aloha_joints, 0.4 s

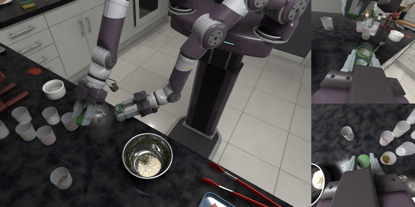R joints 4 60 11 81 -4 -13 3, 665 -229 125, 66 -3 -75, -4 -100 0, 41. L joints -39 72 49 43 -2 -60 1, 520 -189 47, 74 -63 -25, -65 -76 1, 42. Torso joints 905. Camera 892 207 670, -58 -36 -73, -55 83 3
[-0.678, 1.258, 0.854, 0.754, -0.033, -1.048, 0.016, 0.45, 0.071, 1.045, 0.186, 1.421, -0.070, -0.233, 0.048, 0.43, 0.905]

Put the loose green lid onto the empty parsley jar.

[-0.677, 1.283, 0.845, 0.740, -0.033, -1.045, 0.013, 0.34, 0.034, 0.825, 0.351, 1.752, -0.054, -0.503, 0.012, 0.32, 0.905]
